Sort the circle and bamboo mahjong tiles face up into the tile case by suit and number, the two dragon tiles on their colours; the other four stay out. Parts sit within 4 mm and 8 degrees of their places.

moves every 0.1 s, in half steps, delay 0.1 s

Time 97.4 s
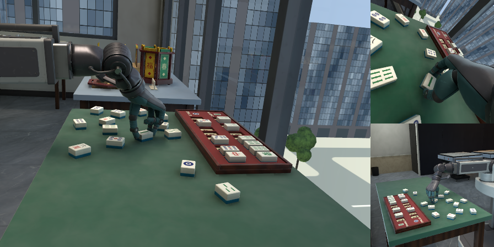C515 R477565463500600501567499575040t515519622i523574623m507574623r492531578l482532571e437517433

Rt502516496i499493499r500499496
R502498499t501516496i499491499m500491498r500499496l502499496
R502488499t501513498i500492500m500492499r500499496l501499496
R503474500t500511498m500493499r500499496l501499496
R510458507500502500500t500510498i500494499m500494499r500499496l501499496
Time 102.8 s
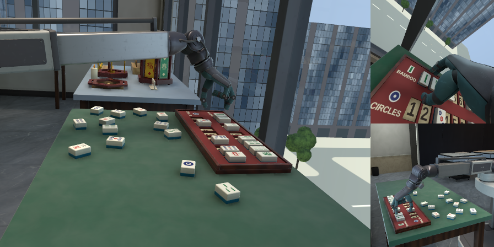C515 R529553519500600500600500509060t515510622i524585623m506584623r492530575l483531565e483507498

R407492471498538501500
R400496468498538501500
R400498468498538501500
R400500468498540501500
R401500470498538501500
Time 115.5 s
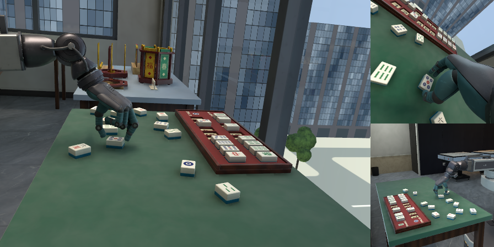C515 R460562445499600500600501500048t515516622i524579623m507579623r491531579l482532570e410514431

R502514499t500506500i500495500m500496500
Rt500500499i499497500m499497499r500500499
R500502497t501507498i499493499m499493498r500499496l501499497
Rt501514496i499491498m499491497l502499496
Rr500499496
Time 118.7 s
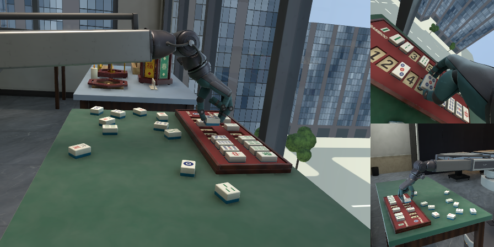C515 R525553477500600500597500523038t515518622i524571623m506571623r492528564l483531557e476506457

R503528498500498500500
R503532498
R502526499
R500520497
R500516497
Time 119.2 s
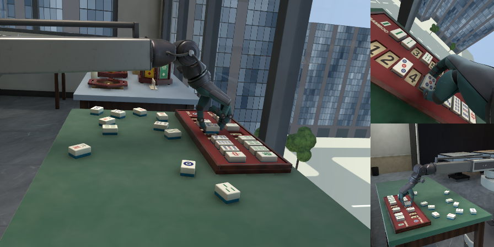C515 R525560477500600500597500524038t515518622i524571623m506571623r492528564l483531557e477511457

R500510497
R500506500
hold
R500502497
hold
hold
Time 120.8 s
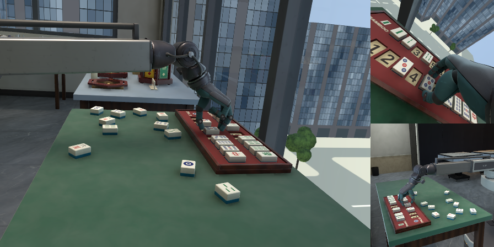C515 R525560477500600500597500524045t515514622i524575623m506574623r492528565l483531557e476512457

R455466494t500500501r499503506l500499507
R436472491t500502500m500501500r500502505l500501507
R419484489500498500500r500501503l500501506
R407490488r500500502l500502504
R403496489r500500502
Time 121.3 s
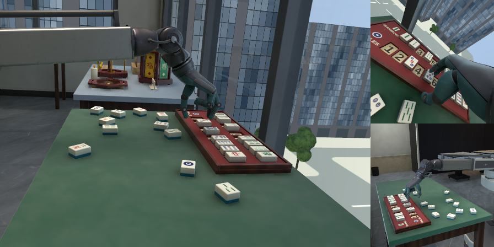C515 R511552475500600500597500524058t515511622i524583623m506584623r491531576l482531568e463505455

R401498490l500501502
R400500488500498503500
R402500487
R400500488
R403500489500498500500
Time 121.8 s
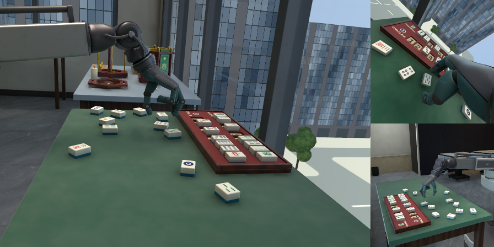C515 R485552473500600500597500525058t515511622i524583623m506584623r491531578l482532570e437505451

R403504489
R404508490500498503500
R413514489500498503500
R424518490
R444518493
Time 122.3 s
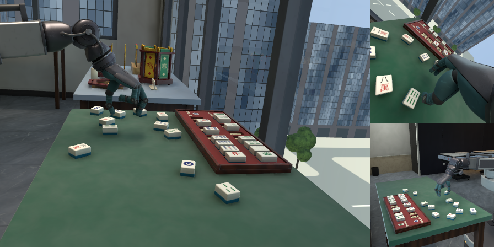C515 R459553470500600500596500527058t515511622i524583623m506584623r491531578l482532570e412507447

R466512496
R486506498
R496502498
hold
hold
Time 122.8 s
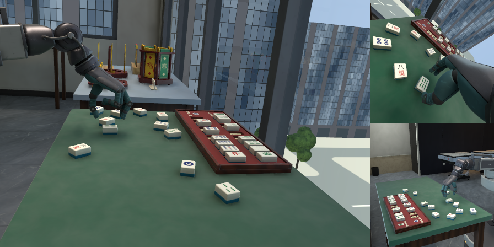C515 R451556470500600500596500527058t515511622i524583623m506584623r491531578l482532570e404509445

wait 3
R503520500t500503500i500496500m500497500
R503538500t500506500i500492500m500493500
R503540500500498500500t500509500i500489500m500490500
R503532500t500509500i500495500m500490500
R504522499t500507500i500495500m500495500
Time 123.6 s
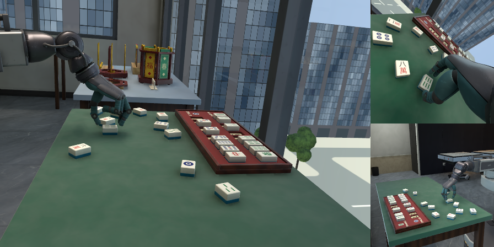C515 R451562470500600499596501528045t515517622i524576623m506577623r491531578l482532570e404514445

R502514499t500498500i499500500m500501500
Rt501501499i499496500m500497499r500500498l501500499
Rt501505498i499495499m500495498r500499496l501499497
Rt501510498i500491499m500492499l501499496
Rt501512498r500499496l501499496
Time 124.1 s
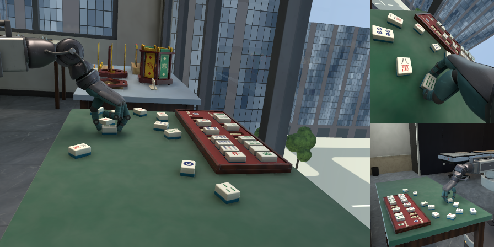C515 R451565470500600499596500528039t515518622i523572623m507573622r492531577l482532569e405517445

R502498499t501514497m499493499r500499496l501499496
R502488499t501515497i499492499m499492498r500499496l501500496
R503474500t501513497m499493498r500499496l501500496
R507458510t500512498i499493499r500499496l501500496
R514448522m500494499r500499496l501500497
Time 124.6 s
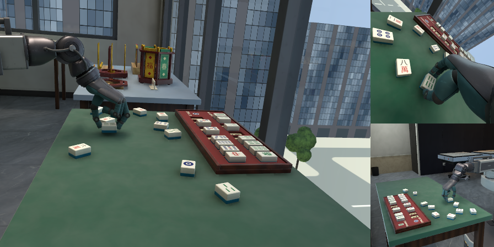C515 R451563470500600500596500528037t515519622i524571623m506571623r492529571l483531562e405515446

R524450542500502500500t500511498r500499496l501500497
R535462559i500494499r500500496l500500498
R544478577500502500500m500495498
R550488588t501510498r500500497
R551494592502504499500
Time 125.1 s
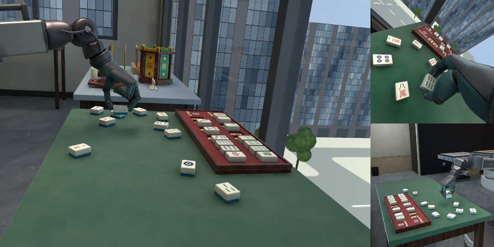C515 R458552483500600499596501527038t515518622i524571623m506571623r492528566l483531557e413506458

R551498589
R549502591501504502500r500501498
R548504589i499495499
R544506584502502499500
R539506571
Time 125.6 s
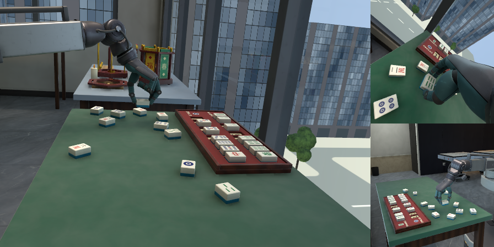C515 R471552508499600499597501524038t515518622i524571623m506571623r492529564l483531557e427505482

R529506551502502499500
R520504533
R510502513
R504500502
hold
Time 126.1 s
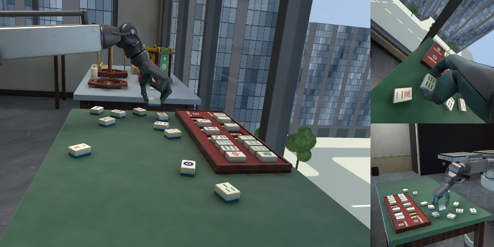C515 R478553521499600500597501523038t515518622i524571623m506571623r492529564l483531557e434506494

hold
B502498500
B508494500
B517488500
B526481500
R505500496 B534475500
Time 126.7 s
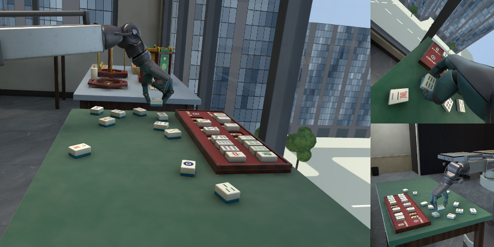C515 R481553518500600500597500523038t515518622i524571623m506571623r492529564l483531557e437506491

B541470499
B547466499
B550464500
B554461500
B556459499
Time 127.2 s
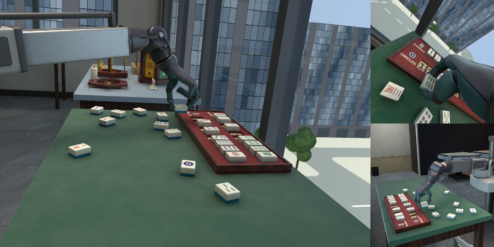C515 R504553502500600500597500522038t515518622i524571623m506571623r492529564l483531557e460506476

B555459499
B553461500
B550464500
B546467499
B540471499
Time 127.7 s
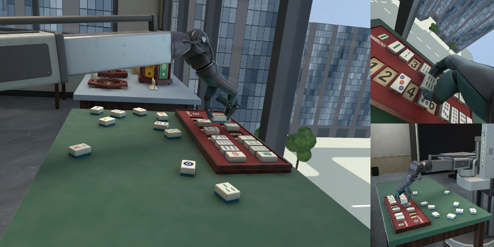C515 R533553482500600500597500522038t515518622i524571623m506571623r492529564l483531557e489506455

B532477500
B524483500
B515489500
B507495500
hold
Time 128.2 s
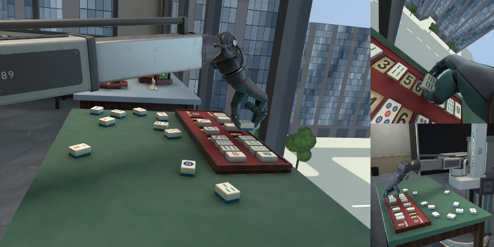C515 R550554471499600500598501522038t515518622i524571623m506571623r492529564l483531557e505506444

hold
hold
hold
hold
hold
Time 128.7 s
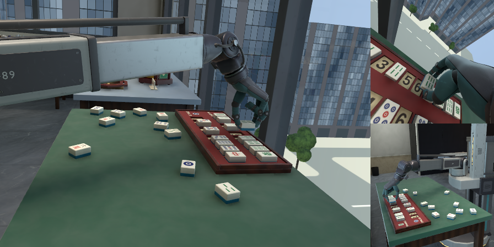C515 R550553470500600500598500522038t515518622i524571623m506571623r492529564l483531557e505506444

hold
R496514501
R491530504
R491534504500502500500
R494528502
R497520500
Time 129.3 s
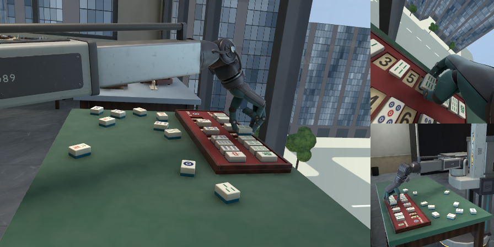C515 R548558471500600500598500522038t515518622i524571623m506571623r492529564l483531557e504510445

R500516500
R502512499
R502508499
hold
hold
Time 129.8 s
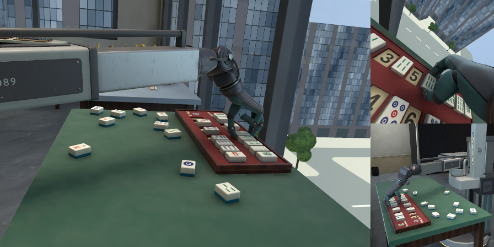C515 R548562472500600500598500521038t515518622i524571623m506571623r492529564l483531557e503514445

Rt501505500i500497500m500498500
Rt500499500i500499500m500499500r500500499
Ri500501500m500501500r500500499
R500500497r499500500
Rt500499500i500501500m500501500r499500500
R502496499i500501500m500501500r500500499
R502486499t500496500i500505500m500505500r500500501l500500501
R500476497500498500500t500493500i500510500m500511500r500500505l500500502
R494466489500490500500i500510500m500510500r499501509l500500508
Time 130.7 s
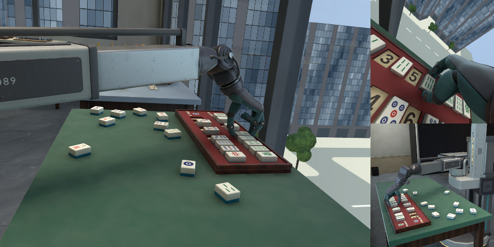C515 R548561472500600500598500521047t515514622i524575623m507576623r492529565l483531557e503513445

R488460481500482500500t500498500l500500510
R480464467500472500500t500501500r499502507l500501509
R472474453501466502500r500501503l500500504
R463484442501462502500r500501503l500501502
R457488434500462500500l500501502
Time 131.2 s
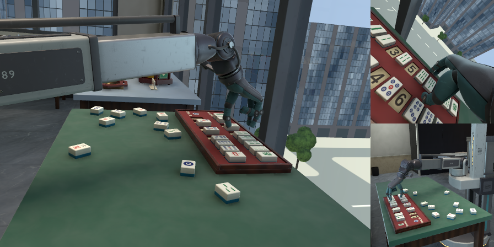C515 R542553464500600500590500543058t515511622i524584623m507584623r491531577l482531568e500506435

R455494431500462500500
R455498431501462502500l500501502
R455500431501460502500
R456500430501460502500
R458500432500462503500
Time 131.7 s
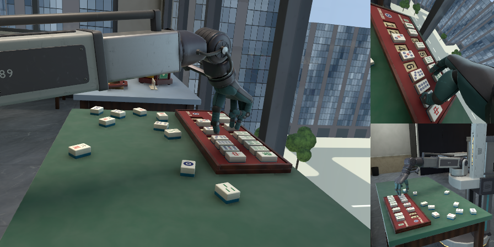C515 R530552446500600500570500572058t515511622i524584623m507584623r491531578l482532570e493505412

R456500433498462501500
R455500431498462501500
R455500431500462503500
R456504430500462503500
R458508432501462502500
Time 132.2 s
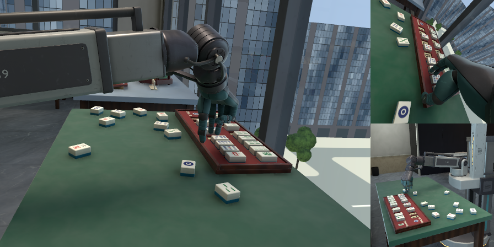C515 R519552430500600500544500590058t515511622i524584623m507584623r491531578l482532570e488506392

R461514439500462503500
R466520446498462501500
R477518460498468501500
R485512471500474503500
R493506485500486503500
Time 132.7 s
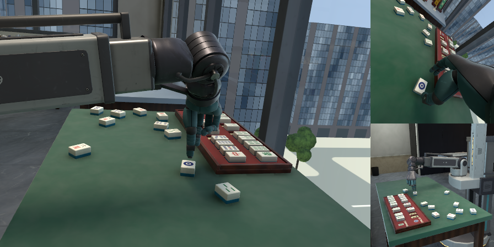C515 R508556415501600500510500600058t515511622i524584623m507584623r491531578l482532570e486509379

hold
hold
hold
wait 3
R503520500500498500500t500503500i500497500m500496500
R503538500t500506500i500493500m500493500
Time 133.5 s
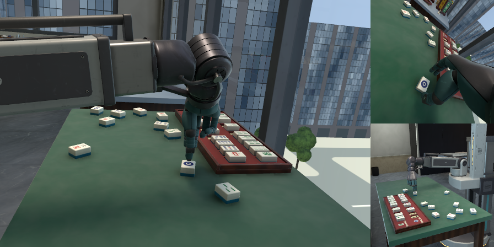C515 R507556414500600500506500600058t515511622i524584623m507584623r491531578l482532570e487509378

R503540500t500509500i500490500m500490500
R503532500t500510500i500490500m500495500
R502520499i500495500m500495500
R502512499t500501500i500499500m500496500
Rt501500499i499496499m500496499r500500498
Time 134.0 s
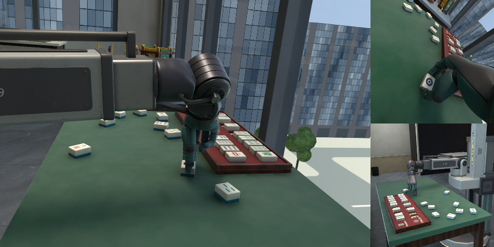C515 R508565415500600500505500600039t515520622i524574623m507575623r491531578l482532570e487516378

Rt501508498i499492499m499494498r500499496l501500497
Rt502515496i499490498m499492497l502499496
R502500496i499492499m500494498r500499496
Rt501518496i499489499m500491498r500499496l501499496
Rr500499496l501499496
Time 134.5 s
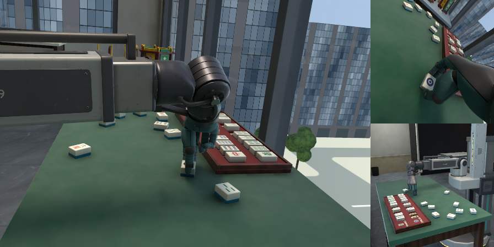C515 R508565415500600500505500600037t515519622i524571623m506572622r491530575l483531566e487517378

R502494499t501514497i499490499m500492499r500499496l501499496
R502484499t501512498i499492499m500494499r500499496l501500496
R502466506500502500500t501511498r500499496
R503450518500506500500t501511498i499493499r500499496l500500498
R504448538500512500500t501510498m500495499r500499496l500500498
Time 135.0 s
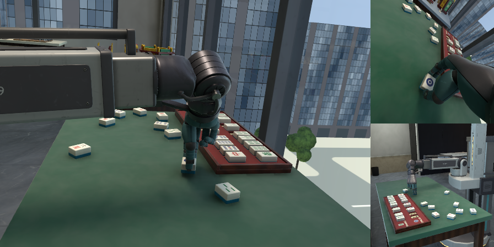C515 R508562415500600500506500600038t515518622i524571623m507571623r492529569l484530560e487514378

R505456556500522500500i500494499r500500496
R507468575500530500500m500496499l500501499
R509482591500534500500t501509498r500500497
R510492598500536500500r500500497
R509498604502538499500
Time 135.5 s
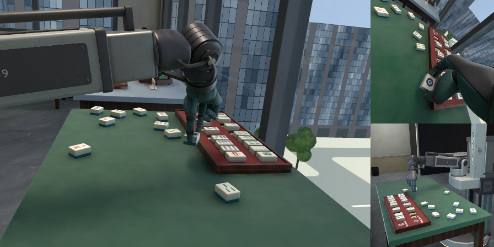C515 R509552429500600499523501597038t515518622i524571623m507571623r492528566l483531557e484505393

R509500604502540499500t501511498i499495499r500501498
R509500604502540499500
R509500604502540499500
R511500603502538499500t501510498
R511500603502538499500
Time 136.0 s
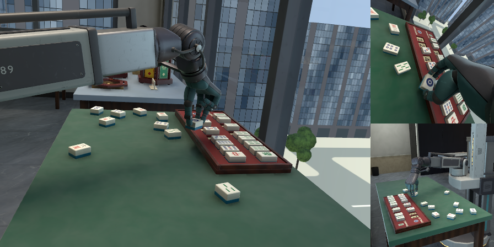C515 R511551460499600499558501581038t515518622i524571623m507571623r492529564l483531556e480505419

R510502605500540500500
R509502604500540500500
R509500604500538497500
R511500603500538497500
R511502603500538500500
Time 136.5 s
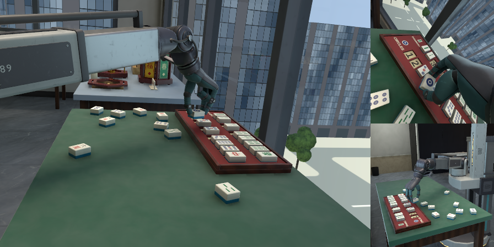C515 R514551488499600499583501556038t515518622i524571623m507571623r492529564l483531556e478504450

R510506598500538500500
R509506587502534499500
R505506566502526499500
R505504546502518499500
R502502526502510499500
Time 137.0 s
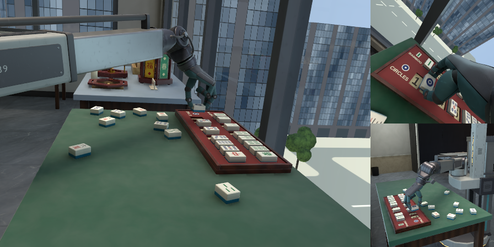C515 R516553512499600500596501527038t515518622i524571623m507571623r492529564l483531556e477505479

R502500509
hold
hold
hold
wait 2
R503516498500502500500
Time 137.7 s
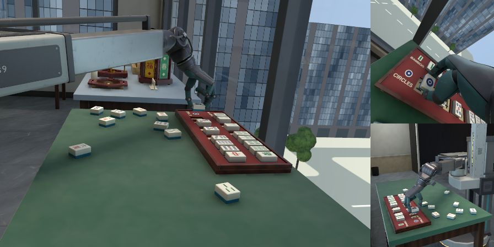C515 R516553516500600500597500523038t515518622i524571623m507571623r492529564l483531556e477506484

R504530499
R504532499498502501500
R502526499
R502520499500502500500
R502516499
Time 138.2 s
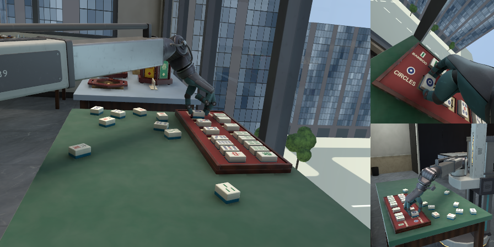C515 R517560516500600499598501522038t515518622i524571623m507571623r492529564l483531556e478511485

R502510499
R502506499
R502504499
Rt502509499
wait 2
Rt501505499i500497499m500498499r500500499
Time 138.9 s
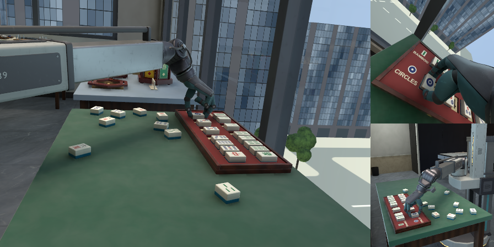C515 R517562516500600500598500521038t515517622i524571623m507571623r492529564l483531556e477514485

R502500499t500501500i500501500m500501500r500500499l499500500
Rt500499500r499500500l499500500
Ri500501500m500501500r499500500l501500500
Rt500499500i500501500m500501500r500500501l501500500
R500496497t500499500m500502500r501500500
R500486497t500495500i500505500m500505500r500500501l500500501
R500476497t500493500i500511500m500510500r500500503l500499505
R489466499501492502500m500510500r499501509l500500509
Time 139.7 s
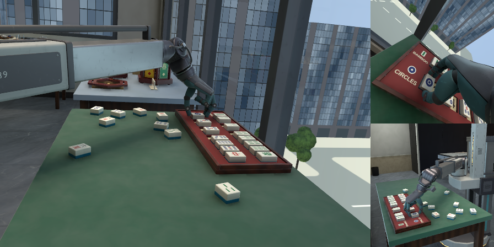C515 R516560516500600500598500521048t515513622i524575623m507576623r492529565l482531557e477513485

R474462499501482502500t500498500
R454466500500474500500t500501500r499501506l500502507
R434474500500468500500t500502500m499500500r500501503l500501505
R414484500500464500500r500501503l500501505
R404490500501464502500r500501503
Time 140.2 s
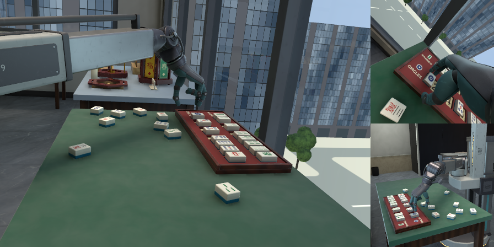C515 R505553516500600500591500541058t515511622i524583623m506584623r491530576l482531568e470506480

R399496499501464502500
R400498498501466502500
R397498501500464500500
R400498501500464500500
R397500501500464503500
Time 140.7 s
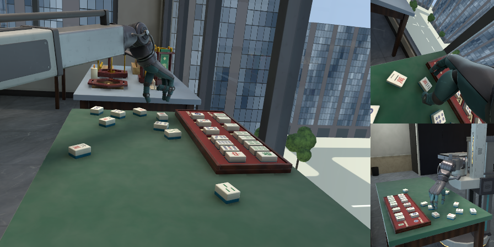C515 R477552517501600500573500568058t515511622i524583623m506584623r491531578l482532570e451505473

R399500499500464503500
R399500499500464503500
R399500499501464502500
R398502502501464502500
R400508501500466503500
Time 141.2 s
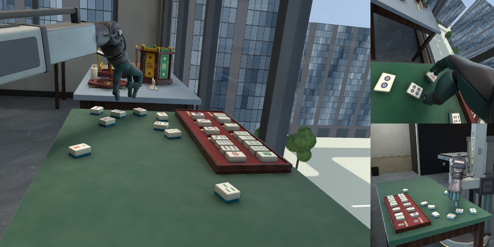C515 R450552517501600500547500588058t515511622i524583623m506584623r491531578l482532570e434505468

R409514499500466503500
R423518498500466503500
R444516500500470503500
R464510500501476502500
R484504499501486502500
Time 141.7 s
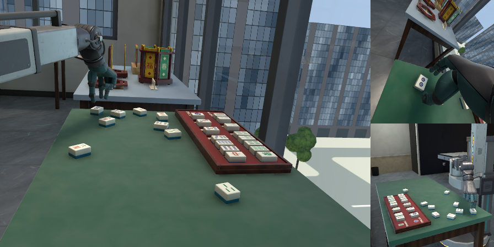C515 R429556518500600499519501598058t515511622i524583623m506584623r491531578l482532570e422508466

R497502500
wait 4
R503498498
hold
hold
hold
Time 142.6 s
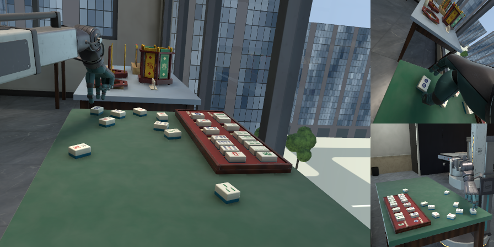C515 R428556518500600500515500599058t515511622i524583623m506584623r491531578l482532570e421509465

R504516502t500503500i500496500m500496500
R506534505t500506500i500492500m500493500
R505538504t500509500i500490500m500490500
R504530502t500510500i499495500m500494500
R503520500i499495500m500494500
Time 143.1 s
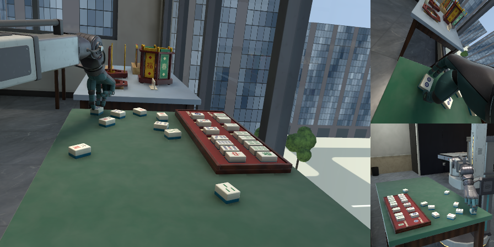C515 R429563519500600500515500599042t515518622i524575623m506575623r491531578l482532570e422514466

R502512499t500498500i500499500m500499500
Rt501501499i500496500m500496499r500500498
Rt501509498i499493499m500493498r500499496l501500497
Rt502515496i499492498m500492497l502499496
Ri499493499r500499496
